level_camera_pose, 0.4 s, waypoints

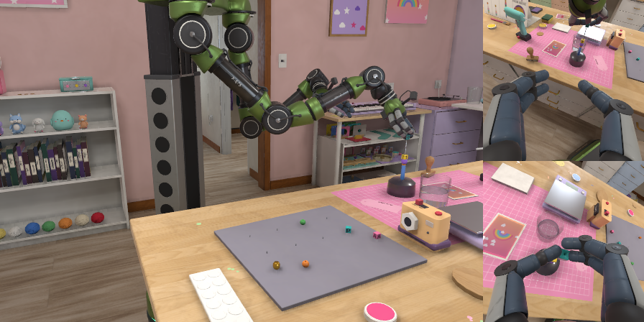R 530 273 1180, 20 66 -73, -73 -40 -56, 3, tips 0 -11 129, 12 6 129, -12 13 131. L 395 241 1457, 57 50 -65, -75 0 -66, 44, tips 0 31 145, 12 -30 146, -12 -30 146. Base. Camera 467, 0 28 96, 100 2 0
R632568545520566427427460444003t500500500i500500500m500500500 L599560614557550435425500434044t500500500i500500500m500500500 B500500500

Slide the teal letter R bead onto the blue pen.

R633571545521566427427460444000t500504498m500494497
